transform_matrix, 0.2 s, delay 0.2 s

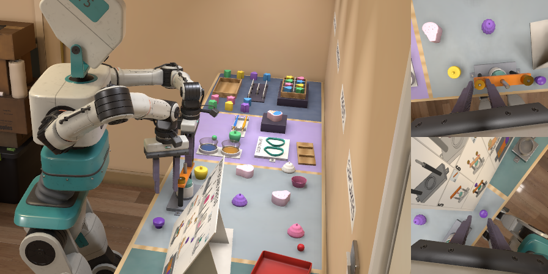R 353 -160 148, 0 0 -100, -96 -30 0, 46. L 415 92 119, 0 0 -100, -10 -99 0, 37. Base. Camera 475 -1741 1049, 0 91 -42, 100 2 4
right matrix: 0.296 -0.955 0.001 0.353 -0.955 -0.296 0.001 -0.160 -0.001 -0.001 -1.000 0.148; gripper: 0.046
left matrix: 0.995 -0.101 0.000 0.415 -0.101 -0.995 0.003 0.092 -0.001 -0.003 -1.000 0.119; gripper: 0.037
base: 0.000 0.000 0.000

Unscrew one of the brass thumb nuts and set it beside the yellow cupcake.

left matrix: 0.923 -0.385 0.001 0.415 -0.385 -0.923 0.004 0.092 -0.001 -0.004 -1.000 0.119; gripper: 0.000
